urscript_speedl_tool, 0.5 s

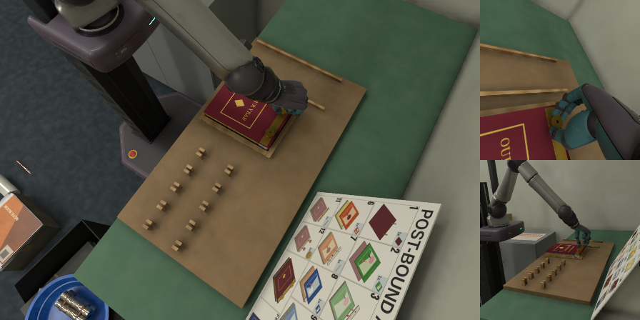R 98 635 376, 0 100 1, 96 -1 28, 16, tips 15 30 124, 24 61 125, 6 61 125, -10 41 57, -22 41 52. Base. Camera 702, -4 94 34, 100 4 0

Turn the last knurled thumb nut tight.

speedl(in_tool([-0.004, 0.001, 0.001, 0.00, 0.00, 2.23]), a=5)
rq_move(254)
set_thumb([0.000, 0.000, 0.000])
set_index([0.000, 0.000, 0.000])
set_middle([0.000, 0.000, 0.000])
set_ring([0.001, 0.003, -0.001])
set_little([-0.001, 0.001, -0.002])
set_base([0.000, 0.000, 0.000])
